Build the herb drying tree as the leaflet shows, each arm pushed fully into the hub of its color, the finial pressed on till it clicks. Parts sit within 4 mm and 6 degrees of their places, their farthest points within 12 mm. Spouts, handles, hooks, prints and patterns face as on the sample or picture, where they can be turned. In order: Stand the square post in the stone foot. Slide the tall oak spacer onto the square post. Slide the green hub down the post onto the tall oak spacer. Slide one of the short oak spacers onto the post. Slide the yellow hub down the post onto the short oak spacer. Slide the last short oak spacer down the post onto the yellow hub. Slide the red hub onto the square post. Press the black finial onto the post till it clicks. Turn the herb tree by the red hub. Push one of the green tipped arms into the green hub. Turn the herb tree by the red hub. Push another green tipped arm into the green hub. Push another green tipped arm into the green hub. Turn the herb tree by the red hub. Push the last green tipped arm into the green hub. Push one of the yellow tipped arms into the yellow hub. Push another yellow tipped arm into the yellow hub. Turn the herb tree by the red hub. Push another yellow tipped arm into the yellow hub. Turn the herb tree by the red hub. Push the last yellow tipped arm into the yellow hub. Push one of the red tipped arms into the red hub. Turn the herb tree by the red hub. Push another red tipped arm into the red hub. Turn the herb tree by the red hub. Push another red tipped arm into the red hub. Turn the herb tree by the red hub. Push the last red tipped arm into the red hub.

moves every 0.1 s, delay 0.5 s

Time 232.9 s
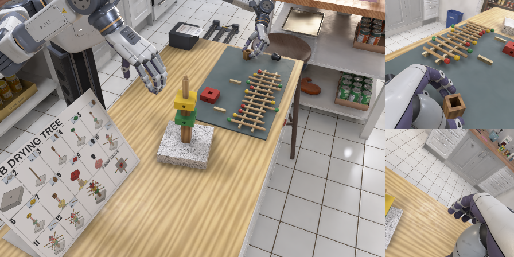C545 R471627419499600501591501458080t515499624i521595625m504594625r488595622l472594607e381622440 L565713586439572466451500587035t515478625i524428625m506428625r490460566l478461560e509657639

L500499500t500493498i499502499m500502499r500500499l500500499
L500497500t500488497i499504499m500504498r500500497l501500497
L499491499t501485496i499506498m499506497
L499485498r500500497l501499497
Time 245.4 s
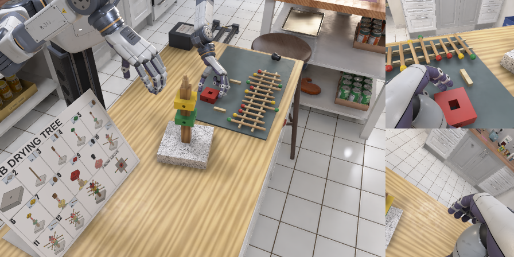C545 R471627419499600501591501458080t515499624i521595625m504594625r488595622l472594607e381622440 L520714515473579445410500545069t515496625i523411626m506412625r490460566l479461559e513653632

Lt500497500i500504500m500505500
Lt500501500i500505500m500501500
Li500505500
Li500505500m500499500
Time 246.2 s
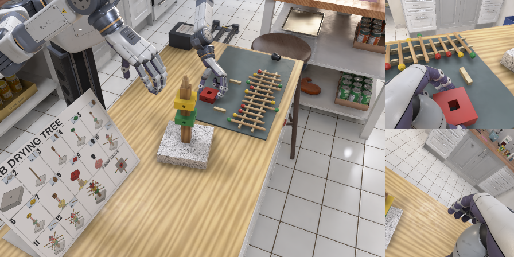C545 R471627419499600501591501458080t515499624i521595625m504594625r488595622l472594607e381622440 L520714515473579445410500544057t515493625i523420626m506420626r490460566l479461559e513653632

L501497500t501485499i499509499m500509499r500500497l501500497
L500492500r500500497
L499485500m499508498l500500498
L499476499r500500497l500500498
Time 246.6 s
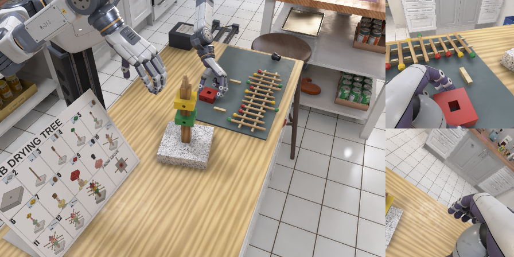C545 R471627419499600501591501458080t515499624i521595625m504594625r488595622l472594607e381622440 L520714515473579445410500544056t515493625i524421626m506421625r490460566l479461559e513653632

L500468498500499500500
L498460494500498500500t500485499r500499497l500499498e503483499
L495455487500497500500e505484492
L492452479500497500500e508484483
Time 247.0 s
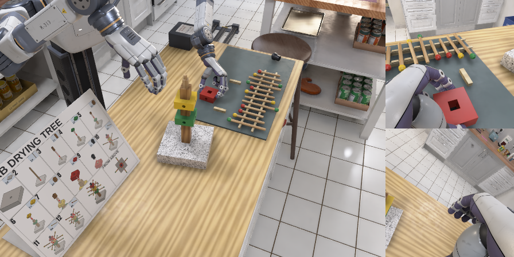C545 R472627419499600501591501458080t515499624i521595625m504594625r488595622l472594607e381622440 L520713515473579445410500545054t515491625i523422626m507422626r490460561l479461555e513652632

L489453471500497500500i500508499r500499498l500499499
L488454466500496500500
L487453463500496500500
L487454463500496500500
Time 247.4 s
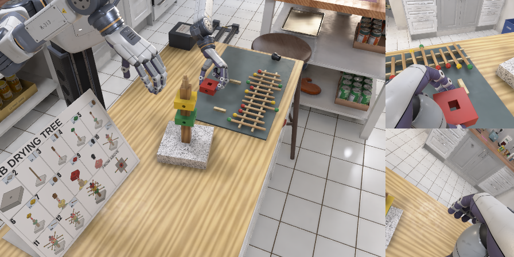C545 R471627419499600501591501458080t515499624i521595625m504594625r488595622l472594607e381622440 L519699513474579444410500543054t515491625i523422626m506422625r490459558l479460553e514646632

L486453462500496499500r499499499l500499499e506479453
L487454462500495500500e503475452
L487454462500495500500e500473453
L486455462500496500500
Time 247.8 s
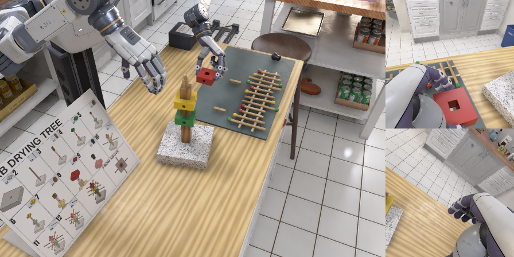C545 R471627419499600501591501458080t515499624i521595625m504594625r488595622l472594607e381622440 L515681502477579443408500538054t515491625i524422626m506422625r490458557l478459552e518641619

L487455463500496499500
L486455462499496499500
L486459461499496500500
L485466458500496500500e483478453
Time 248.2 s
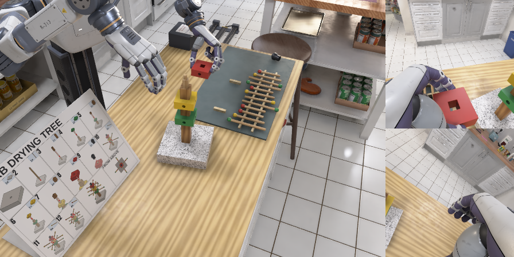C545 R471627419499600501591501458080t515499624i521595625m504594625r488595622l472594607e381622440 L510662487480579442405500532054t515491625i524422626m506422625r490458556l478458551e519632600

L484476455500496500500e479480451
L484486456500496500500e478485455
L487496463
L491502475499498499500
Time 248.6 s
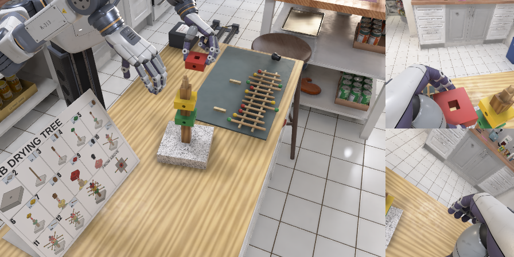C545 R472627419499600501591501458080t515499624i521595625m504594625r488595622l472594607e381622440 L505647474483579441404501528054t515491625i524422626m506422625r489458556l478458551e517625586

L496505486
L499504494499499500500
hold
hold
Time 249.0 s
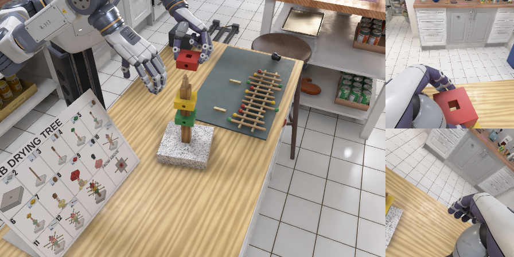C545 R471627419499600501591501458080t515499624i521595625m504594625r488595622l472594607e381622440 L498636454486579440403500522054t515491625i524422626m506422625r489458556l478458551e507617564

hold
L500501500
L501503500500499499500
L502505500
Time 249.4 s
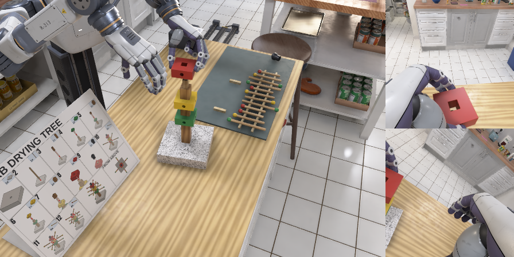C545 R472627419499600501591501458080t515499624i521595625m504594625r488595622l472594607e381622440 L497638449488579440402501521054t515491625i524422626m506422625r489458556l478458551e505618560

L502505500499500499500
L501506500
L500506501
L500506501
L500506500
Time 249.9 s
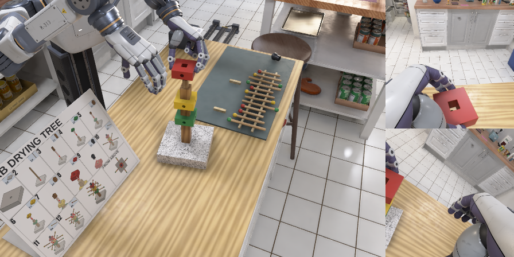C545 R471627419499600501591501458080t515499624i521595625m504594625r488595622l472594607e381622440 L497638449489579439402502520054t515491625i524422626m506422625r489458556l478458551e505618560

L500506500
L500506500
L500505500
L500505500
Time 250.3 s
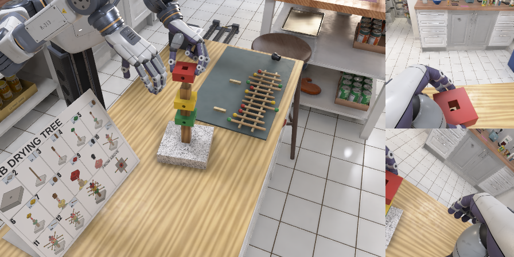C545 R471627419499600501591501458080t515499624i521595625m504594625r488595622l472594607e381622440 L497641449489578439402502520054t515491625i524422626m506422625r489458556l478458551e506620561

L500505500
L500506500i499508499m501507499r500499500
L500506500
L500506500
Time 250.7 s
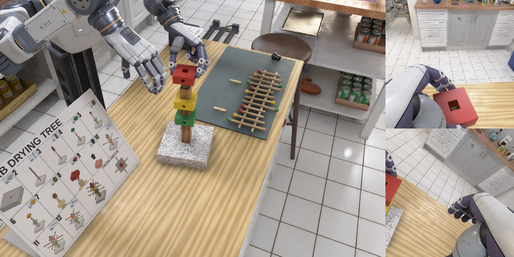C545 R471627419499600501591501458080t515499624i521595625m504594625r488595622l472594607e381622440 L497643449489578439402502520054t515491625i524422626m506422625r489458556l478458551e507621561

L500506500
L499506500
L500505500e500499500
L500505500
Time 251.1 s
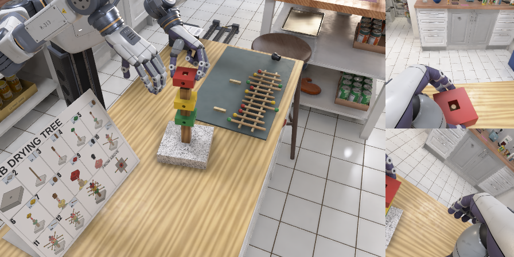C545 R471627419499600501591501458080t515499624i521595625m504594625r488595622l472594607e381622440 L497645449489578439402502520054t515491625i524422626m507422625r490457556l478458551e507622561

L500505500
L500506500
L500505500
hold
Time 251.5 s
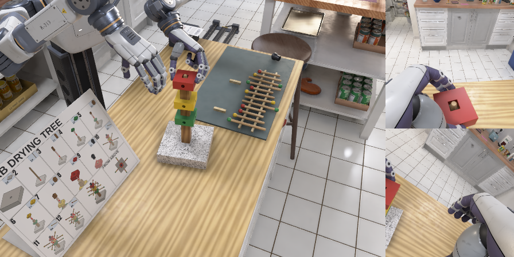C545 R472627419499600501591501458080t515499624i521595625m504594625r488595622l472594607e381622440 L497648449489578439402502520054t515491625i524422626m507422626r490457556l478458551e507623561

hold
Lt500492499i499505499m500504499
Lt500499500i500501500m500501500
Lt500502500i500498500m500498500
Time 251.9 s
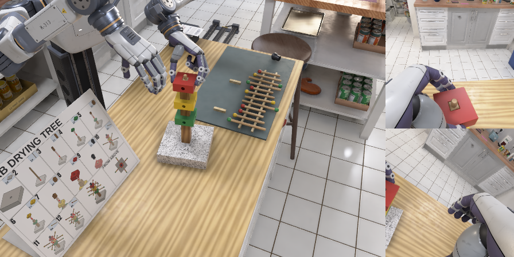C545 R471627419499600501591501458080t515499624i521595625m504594625r488595622l472594607e381622440 L497650449489578438402502520054t515491625i524422626m507422626r490457556l478458551e507624561

Lt500504500i500496500m500496500
Lt500508500i500487500m500487500r500501502l500501501
Lm499488500r500502504l500502504
Lt500502500r501503505l501503504
Li500498500m499498500r500501506l501501505
L500500500
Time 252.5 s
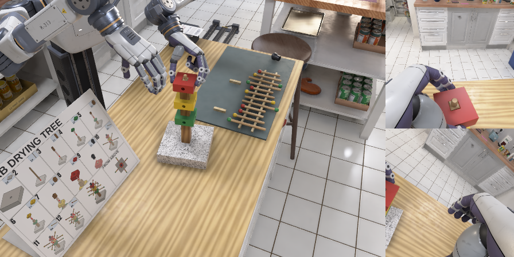C545 R471627419499600501591501458080t515499624i521595625m504594625r488595622l472594607e381622440 L497650449489578439402502520058t515494624i524420626m507420626r490457556l478458551e507624561

Lr500500504l500500503
Lt500499500
L500499501r500500502l500500502
L501496503
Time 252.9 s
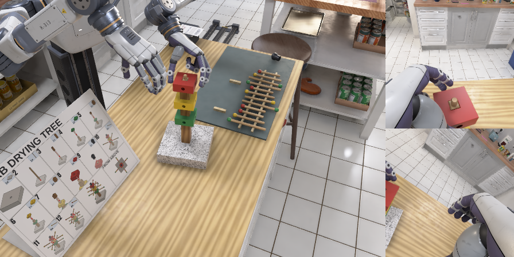C545 R471627419499600501591501458080t515499624i521595625m504594625r488595622l472594607e381622440 L497650449489578439402502520075t515499624i524409626m506409626r490460561l478461555e507624561

L501491507r500500501l501500501
L503487512
L505483518501499500500
L510485525501498500500t500489500i500508500m500510500
L515492531502496500500t500488500i500510500m500512500e510493526
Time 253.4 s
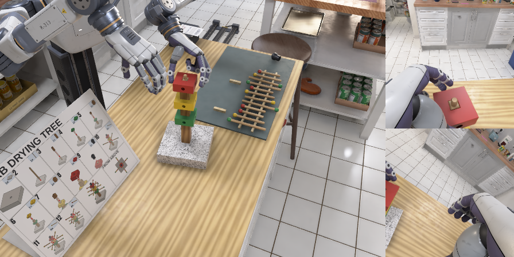C545 R471627419499600501591501458080t515499624i521595625m504594625r488595622l472594607e381622440 L497650449489578439402502520073t515498624i524409626m506409626r490459565l478461558e508624561

L522503536503494501500t500489500i500509500e512497531
L528512541503492501500t500497500i500503500e513502534
L531518543504491501500t500502500e513507536
L532521545504491501500t500497500i500502499m500503499e512510538
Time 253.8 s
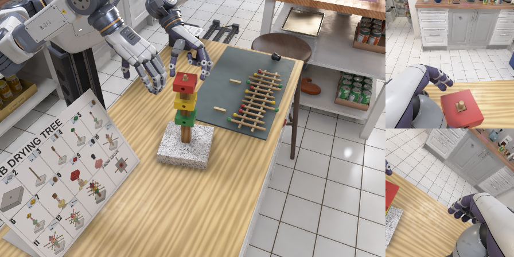C545 R471627419499600501591501458080t515499624i521595625m504594625r488595622l472594607e381622440 L499645454489578439402502520073t515497624i524409626m506409626r490460566l479461559e510621567

L533521545504491502500t500498500i500503500m500501500e510509539
L532521545504491502500t500496500i500502500m500503500
L532522545505490502500t500499500i500501500m500499500
L532522544505490501500i500501500
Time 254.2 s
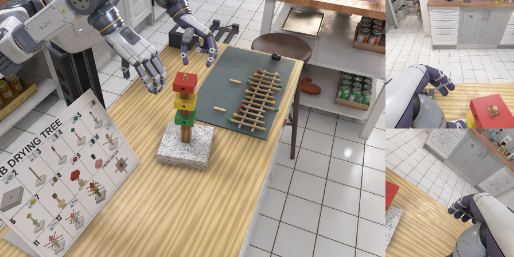C545 R471627419499600501591501458080t515499624i521595625m504594625r488595622l472594607e381622440 L508646469494580441401501511051t515486624i524419626m506421626r490460566l479461559e515622580

L533521545505490501500t500501500e502507536
L533521545504491501500e500506536
L533521545504491502500
L533522545504490502500
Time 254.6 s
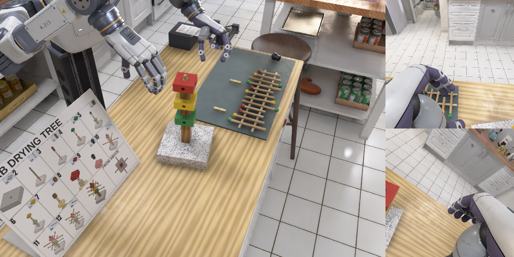C545 R471627419499600501591501458080t515499624i521595625m504594625r488595622l472594607e381622440 L521655487499583445400498498047t515484624i524421626m506423626r490460566l479461559e518626595

L533521545505490501500
L533521544505490501500
L534521545504490501500e494506530
L533521545504490501500e493504529
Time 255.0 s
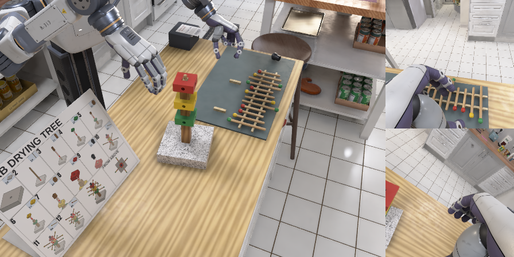C545 R471627419499600501591501458080t515499624i521595625m504594625r488595622l472594607e381622440 L535663505505586450401497485048t515485624i524422626m506422625r490460566l479461559e519630610

L533521545504491501500
L532521544504491502500
L534521544504490502500
L533521544504490501500
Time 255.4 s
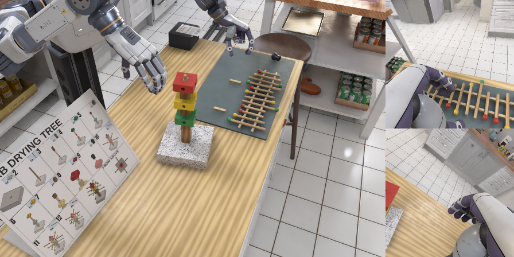C545 R471627419499600501591501458080t515499624i521595625m504594625r488595622l472594607e381622440 L548672523510589456404496472048t515485624i524422626m506421625r490460566l479461559e517633622

L533521545504490501500e494504515
L533521545504491501500e494502514
L533521545504491501500e495502511
L533522545505490501500
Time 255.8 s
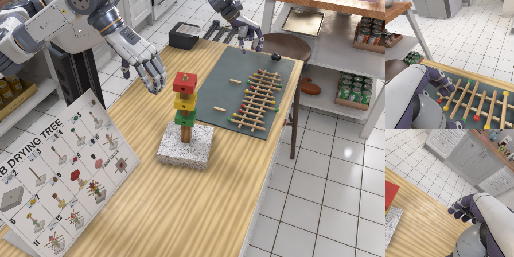C545 R471627419499600501591501458080t515499624i521595625m504594625r488595622l472594607e381622440 L561680541513592462409496460048t515485624i524422626m506421625r490460566l479461559e514636632

L533522544505490501500
L532522543504491501500
L529521538503492501500
L523520530503493501500
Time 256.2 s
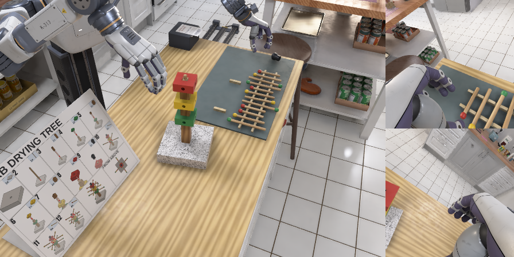C545 R471627419499600501591501458080t515499624i521595625m504594625r488595622l472594607e381622440 L575689559515594469415497448048t515485624i524422626m506421625r490460566l479461559e512638638

L516518520502495500500
L510513511502497500500
L505508505
hold
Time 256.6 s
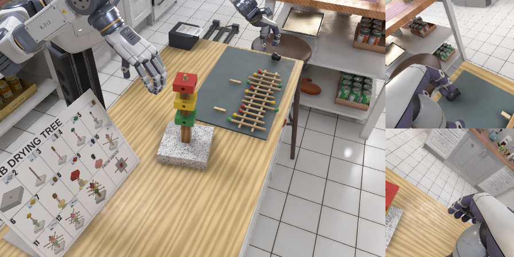C545 R472627419499600501591501458080t515499624i521595625m504594625r488595622l472594607e381622440 L588698577517596477422499437048t515485624i524422626m506421625r490460566l479461559e511640639

hold
hold
L500503500499500499500
L500507499
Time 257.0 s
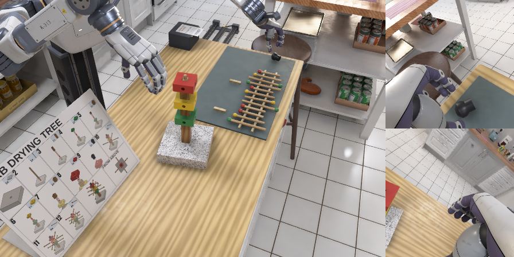C545 R472627419499600501591501458080t515499624i521595625m504594625r488595622l472594607e381622440 L594704584518597481426500433048t515485624i524422626m506421625r490460566l479461559e512642638

L501513499498499498500
L501517498498499498500e502501496
L501519498498499498500
L502518498t500495500i500506500m500505500
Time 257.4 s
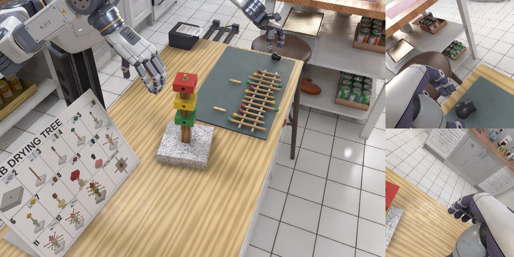C545 R471627419499600501591501458080t515499624i521595625m504594625r488595622l472594607e381622440 L594705584518596480426500433048t515485624i524422626m506421625r490460566l479461559e512642638

L501514499
L501509500t500495500i500506500m500505500
L500504500t500496500i500506500m500505500
Lt500496500i500506500m500505500
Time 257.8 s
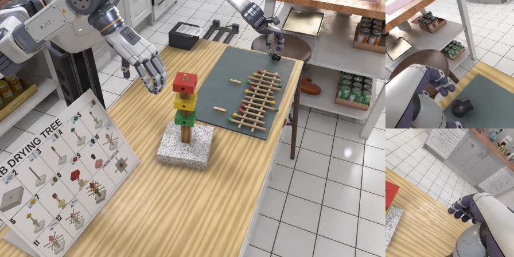C545 R472627419499600501591501458080t515499624i521595625m504594625r488595622l472594607e381622440 L594711584521595478427500432048t515485624i524422626m506421625r490460566l479461559e512642637

L500500499t500496500i500506500m500505500
Lt500495500i500506500m500505500
Lt500498500i500502500m500505500
Lt500501500m500505500
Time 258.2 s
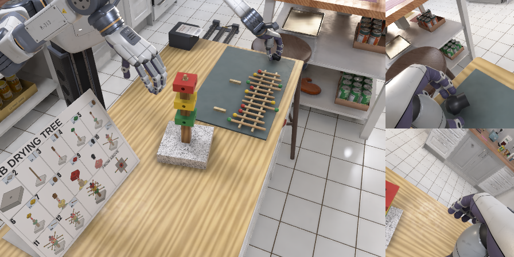C545 R472627419499600501591501458080t515499624i521595625m504594625r488595622l472594607e381622440 L595715584521595478427500432036t515480625i524429626m506427625r490460566l479461559e512644636

Lm500502500
L500498500t501486497i499509498m500504498r500500499
L500495500t502475493i498512496m500507496r500500497l500500497
L500488500t502474492i498513496m500508496
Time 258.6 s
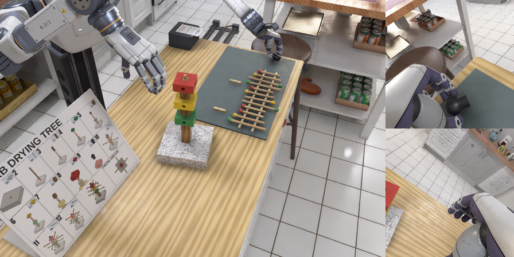C545 R471627419499600501591501458080t515499624i521595625m504594625r488595622l472594607e381622440 L595715583521595478427500432028t515477625i524433626m506433625r490460566l479461559e513644635

L498483498501501500500t502476493m500509497r500500497l501500497
L494478492503503499500i498514496m500509497r500500497l501499498
L489477484506505498500t503478494l501499498
L482475473509508497500r500500497l500500498
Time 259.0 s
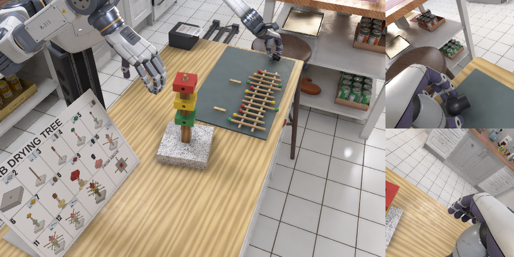C545 R471627419499600501591501458080t515499624i521595625m504594625r488595622l472594607e381622440 L595714583521595478427500432025t515476624i524435626m506435625r490460565l479461559e513644636

L477476465512510497500r500500497l500500498
L473476461514512497500e508492482
L471476459515512497500t504474492i498515495m499511496r500499497l500499498e509490478
L470476458516513496500e508490475
